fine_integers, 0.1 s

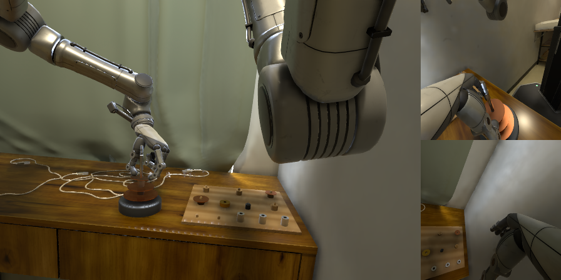R 562 13 370, 0 0 -100, 100 0 0, 104, tips 9 -10 133, 25 112 135, 7 113 135, -11 113 131. L 392 326 88, -34 -9 -93, -26 97 0, 29, tips 14 -18 123, 17 -78 123, 7 -48 71, -11 -45 63. Camera 26 -244 323, 72 67 -18, 68 -73 7
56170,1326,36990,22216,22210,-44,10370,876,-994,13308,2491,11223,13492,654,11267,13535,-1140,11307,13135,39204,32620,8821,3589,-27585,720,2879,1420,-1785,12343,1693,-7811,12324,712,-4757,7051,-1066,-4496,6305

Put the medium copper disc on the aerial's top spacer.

56223,1353,36972,22217,22211,-26,10370,877,-993,13308,2491,11222,13493,654,11266,13535,-1140,11305,13136,39208,32627,8627,3578,-27565,728,3270,1417,-1671,12444,1593,-8510,12624,712,-4657,8051,-1066,-4396,6905
